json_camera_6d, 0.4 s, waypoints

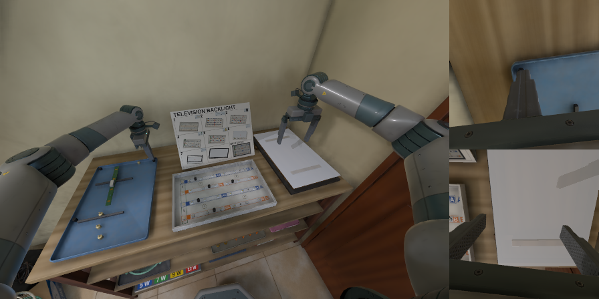R 328 -46 717, 0 75 66, 99 -9 10, 128. L -398 42 814, 0 75 66, 25 64 -73, 0. Base. Camera 611, 0 -75 -66
{"right": {"position": [0.328, -0.046, 0.717], "rotation": [-0.136, -0.651, 0.747, 0.991, -0.089, 0.103], "gripper": 0.128}, "left": {"position": [-0.398, 0.042, 0.814], "rotation": [0.969, -0.165, 0.185, 0.248, 0.635, -0.731], "gripper": 0.000}, "base": [0.000, 0.000, 0.000]}

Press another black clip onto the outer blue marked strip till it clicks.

{"right": {"position": [0.328, -0.046, 0.717], "rotation": [-0.136, -0.651, 0.747, 0.991, -0.090, 0.102], "gripper": 0.128}, "left": {"position": [-0.399, 0.048, 0.819], "rotation": [0.969, -0.165, 0.185, 0.248, 0.638, -0.729], "gripper": 0.000}, "base": [0.000, 0.000, 0.000]}
